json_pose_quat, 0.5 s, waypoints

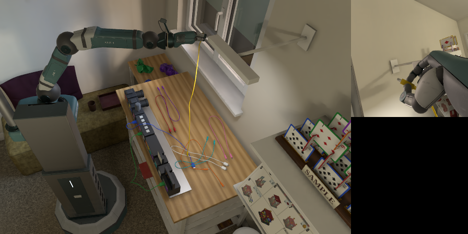R -10 -762 1677, 37 -87 -32, -72 -49 49, 0, tips 17 34 107, 19 53 108, 6 45 63. Base. Camera -1047 -469 2351, 65 -12 -75, -13 -99 4
{"arm": {"position": [-0.010, -0.762, 1.677], "rotation": [0.440, 0.773, -0.250, 0.383], "gripper": 0.000, "thumb": [0.017, 0.034, 0.107], "index": [0.019, 0.053, 0.108], "middle": [0.006, 0.045, 0.063]}, "base": [0.000, 0.000, 0.000]}

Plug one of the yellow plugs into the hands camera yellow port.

{"arm": {"rotation": [0.440, 0.773, -0.249, 0.383], "thumb": [0.017, 0.046, 0.100], "index": [0.023, 0.037, 0.096]}}
